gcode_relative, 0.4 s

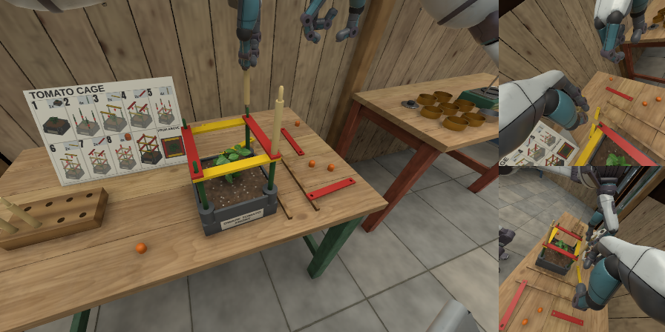R 601 -483 393, 0 0 -100, 34 94 0, 24, tips 24 28 133, 25 89 135, 9 55 92. L 666 -302 369, 1 -2 -100, -75 66 -2, 3, tips 21 -45 153, 34 -66 155, 8 -70 154. Base. Head -32 43. Camera 247 -45 494, 62 -39 -68, -53 -85 0

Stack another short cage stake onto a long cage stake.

T1 G91 G1 X0.0 Y0.0 Z0.0 A0.0 B0.0 C0.0 S23.5
T2 G91 G1 X-0.2 Y0.3 Z-15.9 A-0.5 B0.3 C0.0 S0.0
T2 M100 (thumb) 0.0 1.0 0.5
T2 M100 (index) 0.9 -0.5 1.1
